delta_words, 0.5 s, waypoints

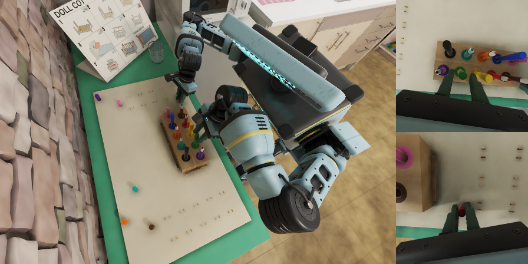R -22 689 561, -20 97 -15, -62 0 79, 16. L 57 584 311, -36 93 -11, -31 -1 95, 33. Base. Camera 719, 8 87 49, 100 -10 0

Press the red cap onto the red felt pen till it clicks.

R right 1 up 10 near 1 close 15 L right 1 up 12 B500500500
